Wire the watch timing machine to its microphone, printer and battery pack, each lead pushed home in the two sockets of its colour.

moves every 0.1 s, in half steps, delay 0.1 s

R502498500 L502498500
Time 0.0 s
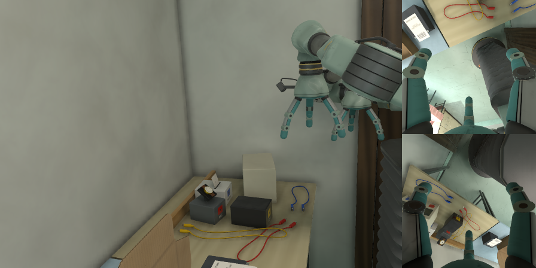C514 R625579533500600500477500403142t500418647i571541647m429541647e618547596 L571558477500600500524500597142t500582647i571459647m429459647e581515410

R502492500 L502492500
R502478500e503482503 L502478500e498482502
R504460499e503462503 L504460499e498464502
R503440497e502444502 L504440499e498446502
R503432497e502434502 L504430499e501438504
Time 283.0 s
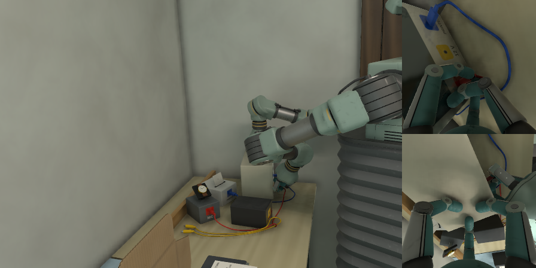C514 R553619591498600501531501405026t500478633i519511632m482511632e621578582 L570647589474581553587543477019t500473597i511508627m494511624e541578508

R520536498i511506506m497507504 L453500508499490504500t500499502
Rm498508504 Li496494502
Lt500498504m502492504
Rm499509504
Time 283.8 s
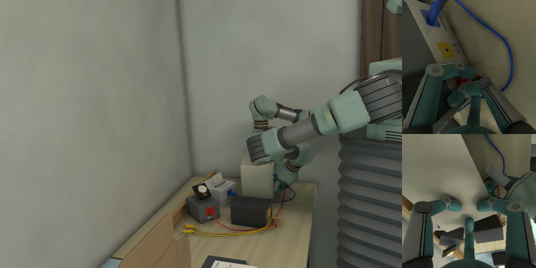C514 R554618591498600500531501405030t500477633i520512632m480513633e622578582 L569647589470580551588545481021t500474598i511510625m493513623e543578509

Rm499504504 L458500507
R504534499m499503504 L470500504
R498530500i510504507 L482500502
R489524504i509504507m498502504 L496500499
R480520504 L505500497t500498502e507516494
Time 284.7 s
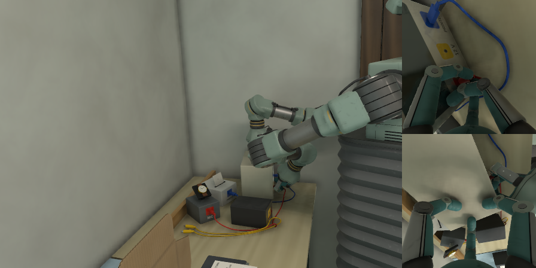C514 R551618591500600500531500405039t500476635i530518635m482516634e618574580 L571647588469580551587545482017t500472599i510505628m492508626e544581508

Rt500500499i492492503m497498501
Rt500502498i489491502m497497500
Ri486489501m497496499 L500502500
Ri484488500m498496499
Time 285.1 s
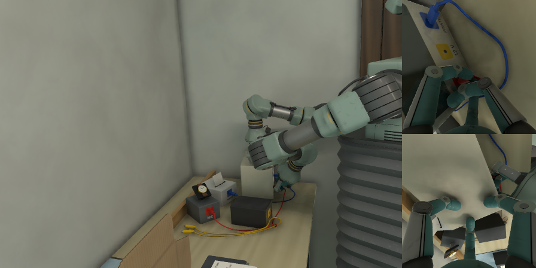C514 R551618591501600500531499405041t500476634i532519636m480514635e617573580 L571647588469580551588545482016t500473598i510504628m492507627e544582507

R500522500t500501499i482487498m501498498
Ri480485497
Ri480485496
Ri482486496
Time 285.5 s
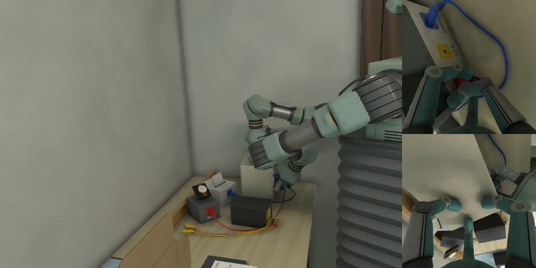C514 R551618591502600500530499405035t500477633i526516635m479511633e617573580 L571647588469580551588545482016t500473598i510503629m492507627e544582507

Ri486489496
R506518499i492492497 L494502501
R520522496i498497498m499499501 L484500503
R529524494t500498502i504502501m498499502 L474500503
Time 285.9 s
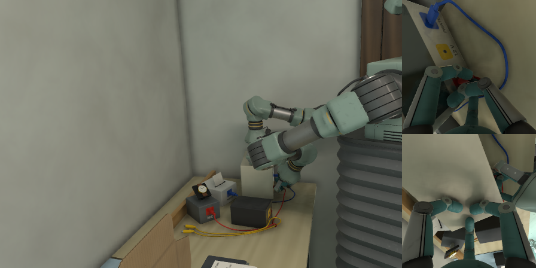C514 R550619592500600500531500405019t500479631i509503630m482512631e618575580 L571647588470581551588545482016t500473598i510504628m492507626e544582507

R535528493i509507503 L462500506
R536530495t500499503i510508503m500501503 L457502507t500499502
R534530495i510509503 L453502508i497496501m501496502
R528530496t500498504i510508503m502503504 L449502509t500499503i496496501m502495502
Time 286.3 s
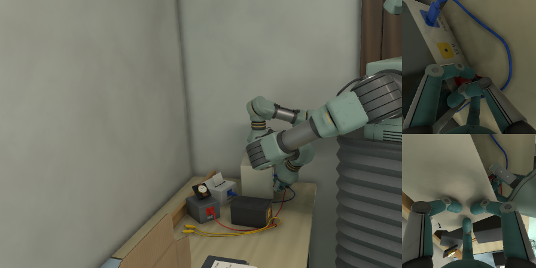C514 R553619591498600501531501405023t500478631i512506630m478508630e621578582 L570647589471581551588543481020t500473597i511509626m493512624e543581507

R522530497i510507504 L445502510
Rt500498505i509506504m502504505 L445502510t500497504
Ri508505504m503507504 Lt500497502
Rm503508504 L447500509
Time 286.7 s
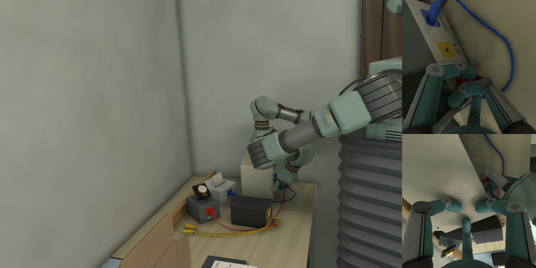C514 R555619590497600501531501405028t500478632i518511631m478507631e623579582 L569647589470580551588544481021t500475598i511510624m493514622e543582506

Rt500498504i506504504m502506504
R512534499m502507504
Rt500497504m502508504
Ri506503505m502509504
Ri506502505
R510534500m502510504 L450500506
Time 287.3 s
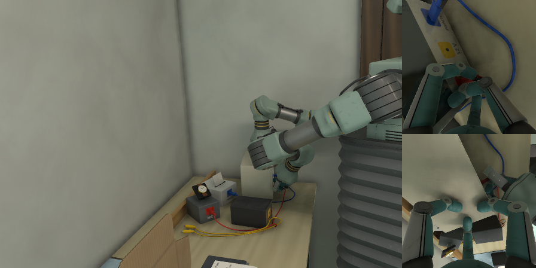C514 R555619590498600501531501405028t500478632i520513631m480508632e623579582 L569647589470580552587545482022t500475597i511511624m493515622e543582506

R506530501t500497504 L462500504
R500526502i506502505m500509504 L478500503
R493520504t500496504 L494500499
R486516503i506501506m498507504 L507500496e501498504
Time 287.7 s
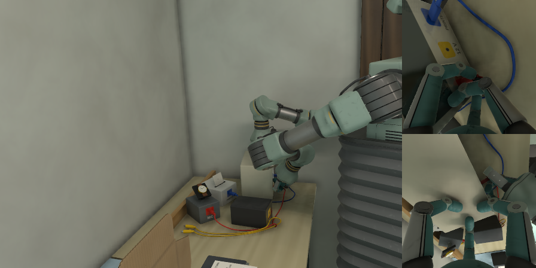C514 R555619590498600500531501405028t500479632i520513632m483512632e622578582 L569647589469580551587546482022t500475598i511511624m493514622e544582506

R484514503m497506504 L511500496e501498506
R486512501t500494504i503498505m496506504 L512502498
Ri500495504m495504503 L508502498i496499499m504498500
Rt500496502i497493503m495502502 L506500499m504499498
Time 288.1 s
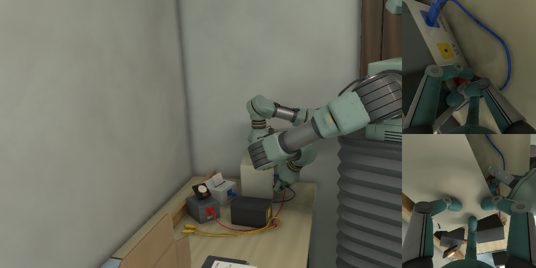C514 R553618591500600500530500405036t500477634i527518634m485518634e620576582 L570647588469580551587545482019t500472600i511506627m493509626e544582507

Rt500497501i494491502m495500502
Rt500498500i492490501m496499501 Li496500498m504499498
Rt500499499i490489500m496498500
Rt500500499i489489499m496497500
